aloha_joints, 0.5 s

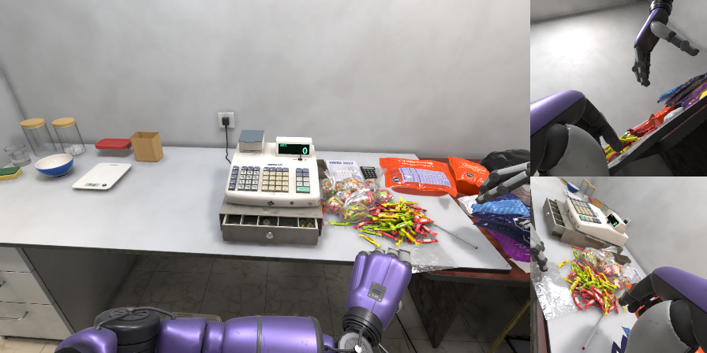R joints 53 62 -27 74 99 -74 -47, 831 -679 162, 12 13 -98, 70 70 17, 168, tips 26 -19 216, 37 182 218, 7 183 219, -22 184 213, -49 181 180. L joints 54 -2 -94 80 -50 -58 102, 754 -343 -9, 72 -42 -56, -48 28 -83, 36, tips 27 -39 217, 26 -125 219, 11 -76 130, -17 -70 116, -37 -68 105. Torso joints 362. Camera 159 6 680, 85 6 -52, 7 -100 0
[0.946, -0.040, -1.641, 1.396, -0.879, -1.006, 1.780, 0.21, 0.027, -0.039, 0.217, 0.026, -0.125, 0.219, 0.011, -0.076, 0.130, -0.017, -0.070, 0.116, -0.037, -0.068, 0.105, 0.933, 1.088, -0.468, 1.298, 1.728, -1.287, -0.823, 1.00, 0.026, -0.019, 0.216, 0.037, 0.182, 0.218, 0.007, 0.183, 0.219, -0.022, 0.184, 0.213, -0.049, 0.181, 0.180, 0.362]

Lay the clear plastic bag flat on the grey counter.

[0.946, -0.040, -1.637, 1.399, -0.876, -1.005, 1.774, 0.21, 0.027, -0.039, 0.217, 0.026, -0.125, 0.219, 0.011, -0.076, 0.131, -0.017, -0.070, 0.115, -0.036, -0.068, 0.104, 0.932, 1.089, -0.467, 1.299, 1.729, -1.285, -0.823, 1.00, 0.026, -0.018, 0.216, 0.037, 0.182, 0.218, 0.007, 0.183, 0.219, -0.022, 0.184, 0.213, -0.049, 0.181, 0.180, 0.362]
